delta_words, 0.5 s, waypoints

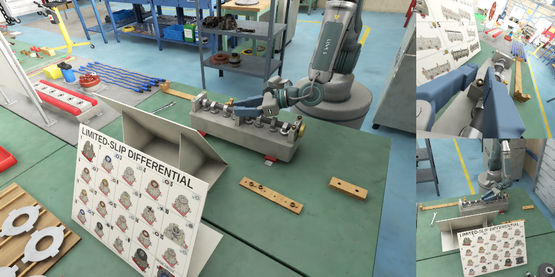R 72 474 735, -90 32 29, 29 -6 96, 17. Base. Camera 633, -4 64 77, 100 7 0

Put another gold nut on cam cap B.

R right 2 up 21 near 16 cw 1 B500500500
